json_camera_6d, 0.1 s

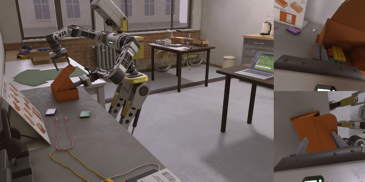R -521 -172 1701, 25 88 41, 86 -40 33, 79. L -438 -32 1626, -83 43 -35, -50 -30 81, 2. Base. Camera 563, -2 -95 -31
{"right": {"position": [-0.521, -0.172, 1.701], "rotation": [-0.453, -0.267, 0.851, 0.856, -0.397, 0.331], "gripper": 0.079}, "left": {"position": [-0.438, -0.032, 1.626], "rotation": [-0.244, -0.850, -0.467, -0.497, -0.304, 0.813], "gripper": 0.002}, "base": [0.000, 0.000, 0.000]}

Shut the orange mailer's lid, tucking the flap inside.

{"right": {"position": [-0.515, -0.157, 1.709], "rotation": [-0.445, -0.268, 0.855, 0.852, -0.421, 0.311], "gripper": 0.079}, "left": {"position": [-0.439, -0.031, 1.625], "rotation": [-0.247, -0.848, -0.470, -0.498, -0.305, 0.812], "gripper": 0.000}, "base": [0.000, 0.000, 0.000]}
